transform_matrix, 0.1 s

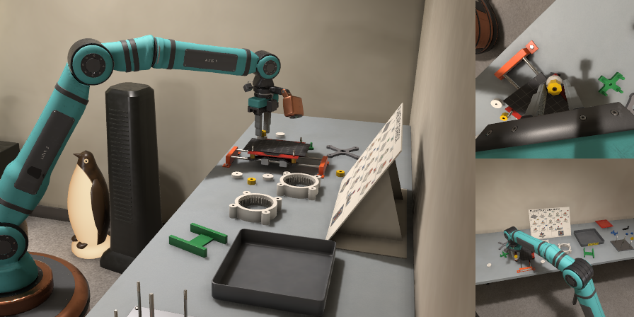R 902 96 91, 0 0 -100, 80 60 0, 34. Base. Camera 358 -1676 687, 23 91 -35, 97 -24 2
matrix: -0.603 0.798 0.000 0.902 0.798 0.603 0.002 0.096 0.001 0.001 -1.000 0.091; gripper: 0.034
base: 0.000 0.000 0.000

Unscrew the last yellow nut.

matrix: -0.053 0.999 0.000 0.901 0.999 0.053 0.001 0.096 0.001 0.000 -1.000 0.091
